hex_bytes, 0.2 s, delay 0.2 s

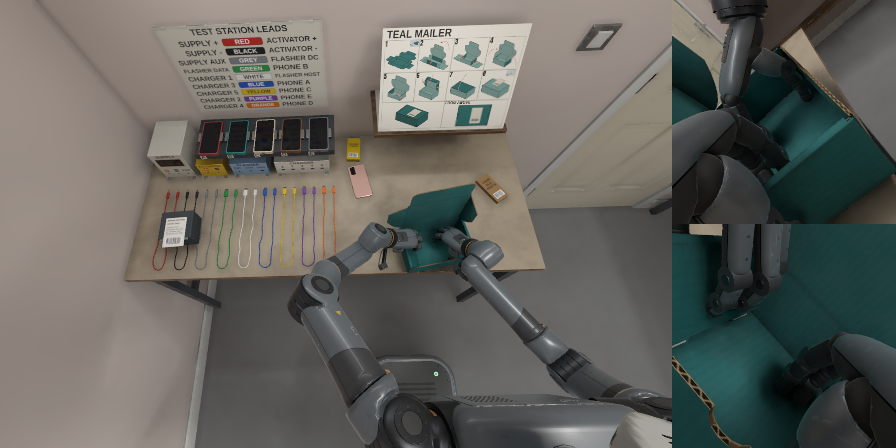R 355 1102 388, 0 100 1, -44 -1 90, 67, tips 17 5 123, 27 88 125, 6 88 124, -16 88 121. L 212 1079 382, 12 99 10, -97 13 -19, 38, tips 17 -24 123, 26 -78 125, 6 -79 124, -15 -73 121. Base. Camera 1940, -3 91 41, 100 3 0

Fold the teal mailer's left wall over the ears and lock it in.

8008008008008008004FA80080080080080080080080080080080080080881C8167F57FD800A5E8017F4800800800800800800800800800800800800800
